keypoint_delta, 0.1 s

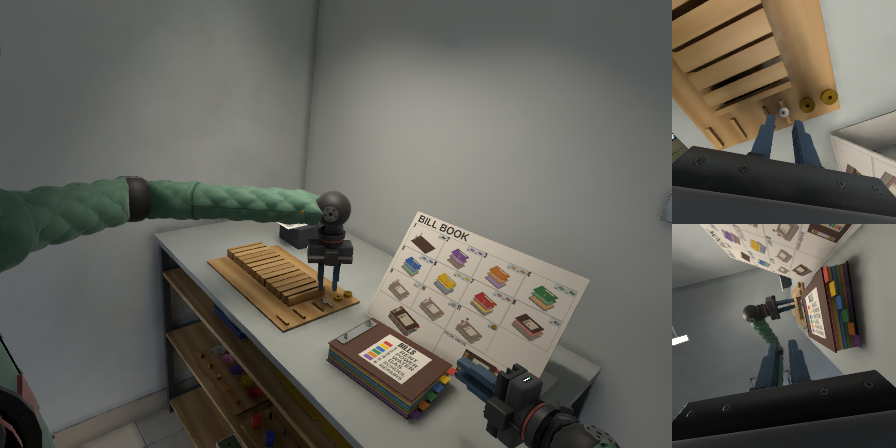R 271 468 576, -53 7 85, 5 100 -5, 14. L 34 540 949, 3 100 -2, 99 -3 10, 25. Base. Camera 605, 4 36 93, 99 -10 0

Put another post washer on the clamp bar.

R500500500 L499512500 B500500500
